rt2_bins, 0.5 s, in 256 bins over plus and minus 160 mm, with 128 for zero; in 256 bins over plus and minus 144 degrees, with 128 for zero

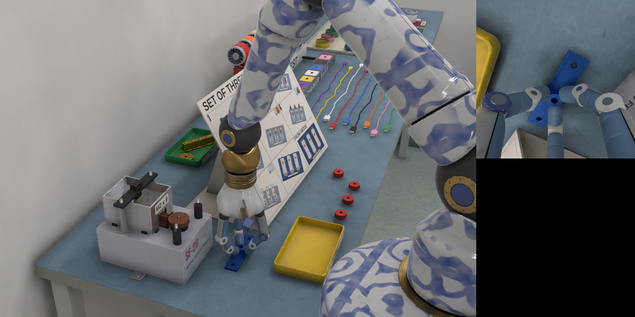R 470 -70 19, 0 -1 -100, 98 21 -1, 13, tips 0 -16 146, 12 6 145, -13 7 145. Base. Camera -33 666 714, 50 -72 -49, -82 -57 0

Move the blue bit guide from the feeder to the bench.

0 128 128 130 128 128 128 217 128 122 130 135 132 130 121 131 130 128 128 128
